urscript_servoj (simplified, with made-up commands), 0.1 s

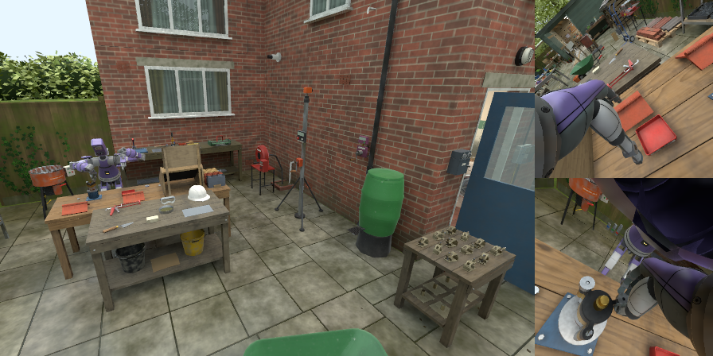R joints 134 18 -96 65 131 -115 -123, 496 -83 977, 0 1 -100, -100 6 0, 18, tips 16 30 124, 23 62 124, 6 64 125, -10 42 56. L joints 134 64 -65 114 81 -96 48, 499 252 1098, 0 0 -100, -100 0 0, 72, tips 15 12 123, 15 -106 124, 6 -44 74, -10 -40 66. Torso joints 336. Base. Camera 4046 599 2097, -86 39 -34, 41 91 1
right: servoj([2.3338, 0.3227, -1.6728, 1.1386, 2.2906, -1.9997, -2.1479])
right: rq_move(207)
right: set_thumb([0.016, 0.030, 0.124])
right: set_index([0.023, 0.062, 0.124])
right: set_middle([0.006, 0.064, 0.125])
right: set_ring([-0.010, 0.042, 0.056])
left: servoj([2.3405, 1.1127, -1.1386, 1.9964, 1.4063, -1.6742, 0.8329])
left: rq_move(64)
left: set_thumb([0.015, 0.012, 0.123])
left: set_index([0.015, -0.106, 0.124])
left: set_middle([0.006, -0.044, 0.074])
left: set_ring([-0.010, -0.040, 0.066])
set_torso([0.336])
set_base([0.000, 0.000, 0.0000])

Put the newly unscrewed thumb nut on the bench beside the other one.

right: servoj([2.4989, 0.2025, -1.9548, 1.1555, 2.3286, -2.0115, -2.6176])
right: rq_move(247)
right: set_thumb([0.013, 0.046, 0.119])
right: set_index([0.022, 0.057, 0.123])
right: set_middle([0.006, 0.056, 0.122])
right: set_ring([-0.010, 0.042, 0.057])
left: servoj([2.3424, 1.1127, -1.1353, 1.9957, 1.4080, -1.6768, 0.8320])
left: set_index([0.016, -0.106, 0.124])
set_torso([0.335])
set_base([0.000, 0.000, 0.0001])
